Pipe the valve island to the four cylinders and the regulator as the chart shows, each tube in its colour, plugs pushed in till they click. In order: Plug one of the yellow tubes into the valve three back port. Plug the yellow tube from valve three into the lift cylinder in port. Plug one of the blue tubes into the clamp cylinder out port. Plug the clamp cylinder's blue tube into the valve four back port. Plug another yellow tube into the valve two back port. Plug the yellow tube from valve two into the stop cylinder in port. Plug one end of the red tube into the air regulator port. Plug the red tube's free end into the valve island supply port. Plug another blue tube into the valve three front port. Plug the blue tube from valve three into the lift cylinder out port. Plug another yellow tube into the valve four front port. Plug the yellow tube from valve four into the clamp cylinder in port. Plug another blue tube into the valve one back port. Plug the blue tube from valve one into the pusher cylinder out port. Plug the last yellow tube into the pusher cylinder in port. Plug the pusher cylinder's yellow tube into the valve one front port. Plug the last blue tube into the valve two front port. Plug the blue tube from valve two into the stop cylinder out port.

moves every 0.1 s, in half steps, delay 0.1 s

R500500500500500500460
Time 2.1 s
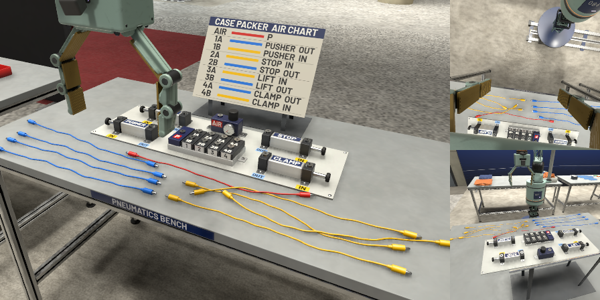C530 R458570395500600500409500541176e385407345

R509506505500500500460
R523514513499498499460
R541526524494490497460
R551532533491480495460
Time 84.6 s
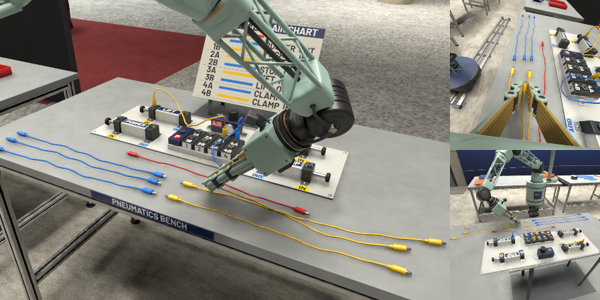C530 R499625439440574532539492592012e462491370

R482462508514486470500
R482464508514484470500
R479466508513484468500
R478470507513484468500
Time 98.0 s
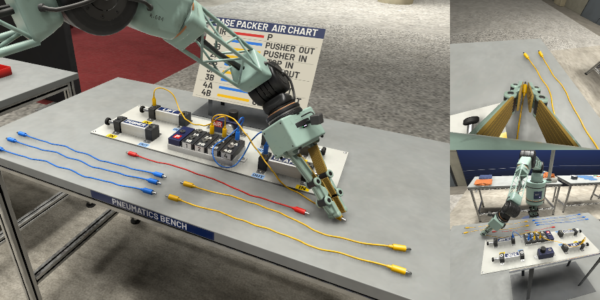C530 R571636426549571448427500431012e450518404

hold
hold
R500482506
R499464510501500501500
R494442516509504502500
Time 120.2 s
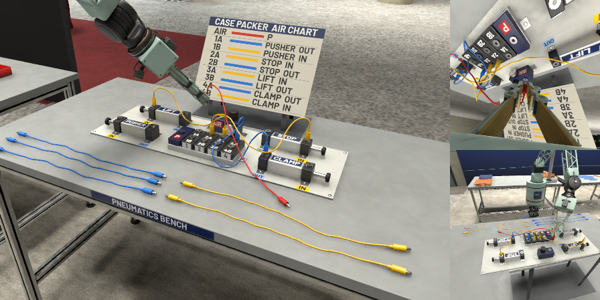C530 R487610528563572530457500590012e393470427

R533526517
R527522514
R522520512
R517516511
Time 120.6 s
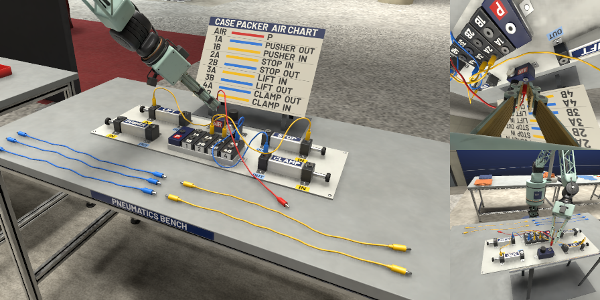C530 R494615531563571530457500590012e398477429

R512510505
hold
R500500500
hold
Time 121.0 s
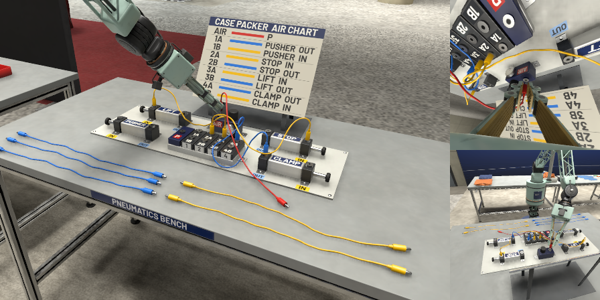C530 R496616532563571531456500590012e398478429

hold
hold
R501504501
R501508501
R500510500
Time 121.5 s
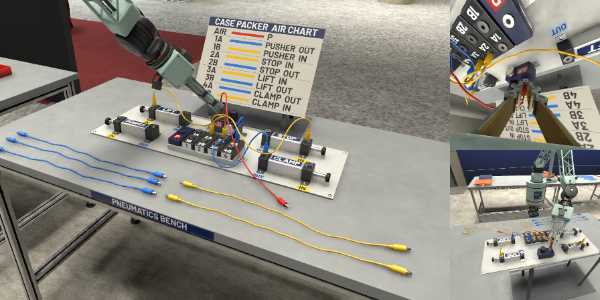C530 R496617533563571531456500590012e399479430

R500510500
R500510500
R500512500
R500514500
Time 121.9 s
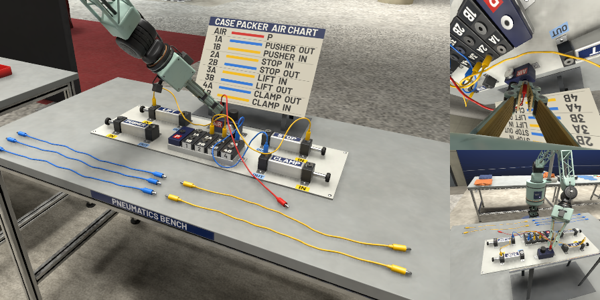C530 R496619533564571531456500590012e399480430

R500516500
R499516499
R499520499
R499524499499500501500
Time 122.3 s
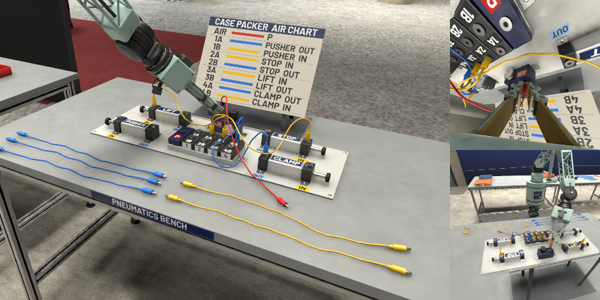C530 R496620533564570532456500590012e399481431

R499526499
hold
hold
R501506499
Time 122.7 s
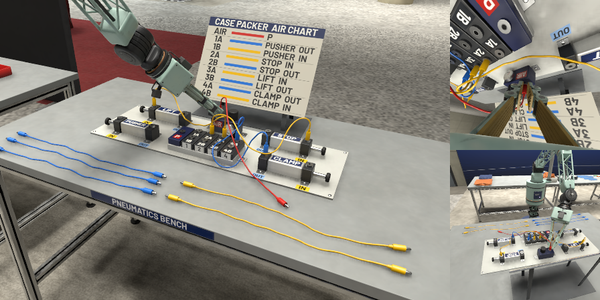C530 R496621533565569531456500590012e399482431

R501498499
R500496500
hold
hold
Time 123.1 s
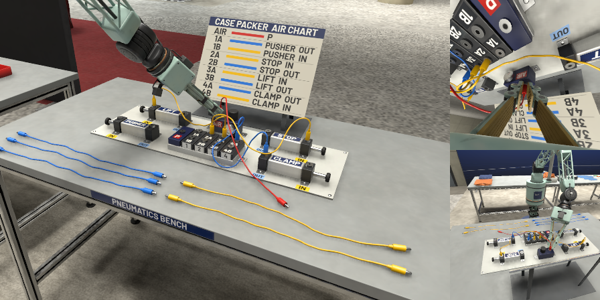C530 R496621533563571531456500590012e399481431

R500498500501500499510
R500500500499500501509
hold
hold
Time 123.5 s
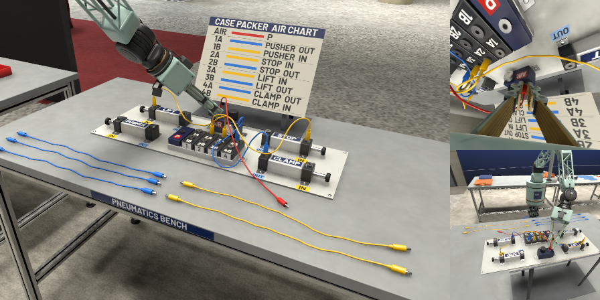C530 R496621533563571531456500590016e399481431

hold
hold
hold
R488488495
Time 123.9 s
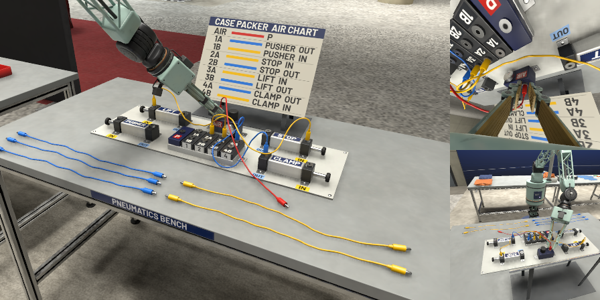C530 R496621532563571531456500590021e399481431

R475474488
R462456482
R458452475497498500500
R453444462490490496500
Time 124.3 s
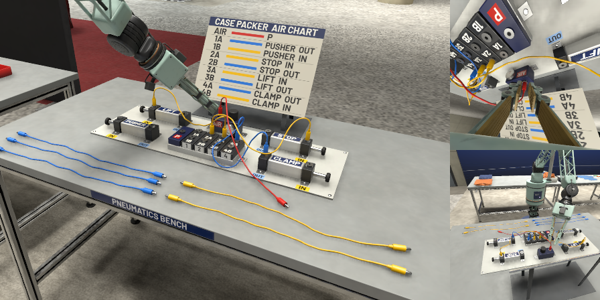C530 R489613529564570532455500589021e394472427

R457440447483482495500
R479454429477476495500
R504474416474474495500
R525496417472476496500
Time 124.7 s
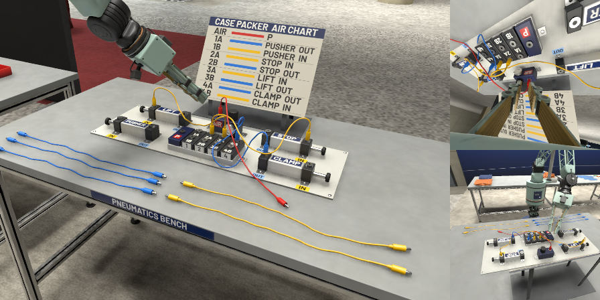C530 R484603515562571533441515579021e391456417

R535508426470478494500
R542514433469478496500
R541512437469480496500
R536510443467482497500
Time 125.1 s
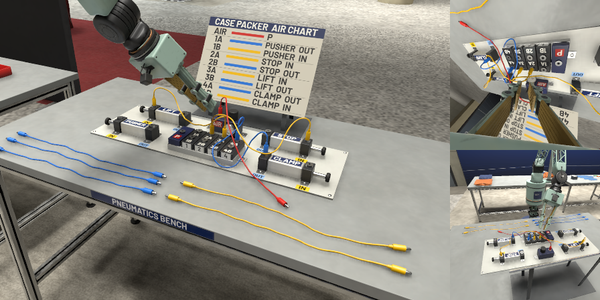C530 R492604501560575528429533563021e397453411

R532510451469484498500
R532510456469486498500
R531508458469486498500
R528508461469486501500
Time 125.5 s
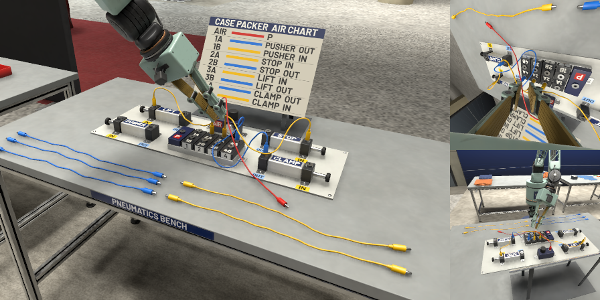C530 R499606491558579518423546544021e402454409

R528504461468486503500
R528504461466486504500
R527506465466486504500
R527506465465486506500
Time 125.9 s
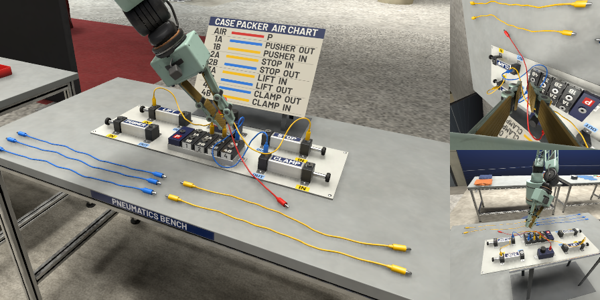C530 R505607482554584505418552523021e406457408

R525506466465486506500
R528506466465486506500
R528506466465486506500
R528506469465486509500
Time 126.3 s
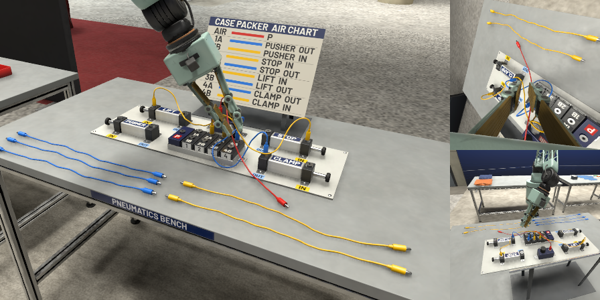C530 R511609475550586489413550500021e411464411

R527504471465486509500
R527508471466486507500
R527510471466486507500
R528510469465488509500
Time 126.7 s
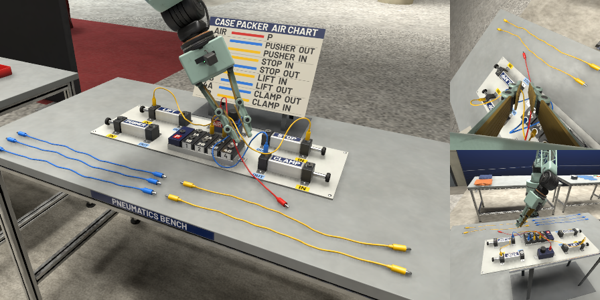C530 R516610468545585473411540479021e416473414

R528512469466488510500
R528518469466486510500
R528520469466484510500
R530524470466486510500
